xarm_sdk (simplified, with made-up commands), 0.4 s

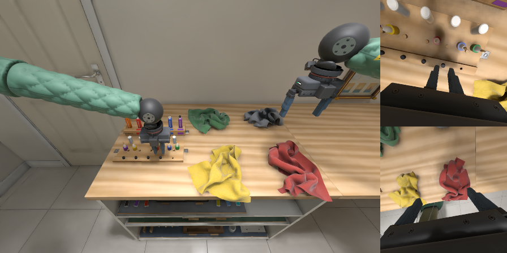R 536 -399 260, 0 0 -100, 0 -100 0, 110. L 548 119 63, 1 0 -100, -3 -100 0, 22. Base. Camera 145 -4 533, 77 -2 -64, -3 -100 0
right.set_servo_cartesian([535.7, -399.1, 260.3, 180.0, 0.1, 0.0])
right.set_gripper_position(850)
left.set_servo_cartesian([547.7, 119.1, 62.5, 179.9, -0.4, -1.6])
left.set_gripper_position(173)
base.move(0.0, 0.0, 0.0)

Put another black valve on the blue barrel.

right.set_servo_cartesian([536.1, -399.8, 259.8, 179.9, 0.1, 0.0])
left.set_servo_cartesian([546.1, 120.2, 52.2, 179.9, -0.1, -1.6])
